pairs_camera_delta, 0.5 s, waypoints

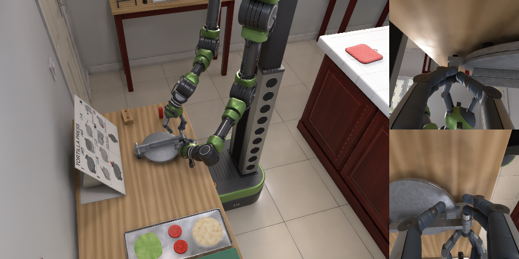R -96 0 1609, 4 78 62, 94 -24 24, 30, tips 0 -24 145, 12 23 147, -12 23 146. L -49 67 1555, -17 -23 96, -98 14 -14, 4, tips 0 12 145, 12 -3 144, -12 -16 146. Base. Camera 2133, 2 -67 -74

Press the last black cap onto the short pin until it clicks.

R: position x=+0 y=+0 z=+0 rotation rx=-0.1 ry=+0.1 rz=+0.1 grip=-1 thumb thumb_x=+0 thumb_y=+0 thumb_z=+0 index index_x=+0 index_y=+0 index_z=+0 middle middle_x=+0 middle_y=+0 middle_z=+0 | L: position x=+1 y=+0 z=+1 grip=+3 thumb thumb_x=+0 thumb_y=+2 thumb_z=+0 index index_x=+0 index_y=-2 index_z=-1 middle middle_x=+0 middle_y=-2 middle_z=+0 | base forward=+0 left=+0 turn_left=+0.0
